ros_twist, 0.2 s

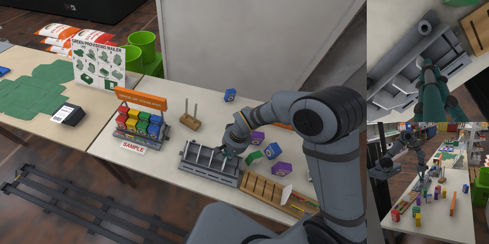R 386 202 92, 1 0 -100, 22 -98 0, 9. Base. Camera 3 207 816, 50 31 -81, 52 -85 0

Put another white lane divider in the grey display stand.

twist: {linear: {x: 0.001, y: 0.000, z: -0.023}, angular: {x: 0.00, y: 0.03, z: 0.00}}
gripper: {position: 0.007}
cmd_vel: {linear: {x: 0.000, y: 0.000}, angular: {z: 0.00}}
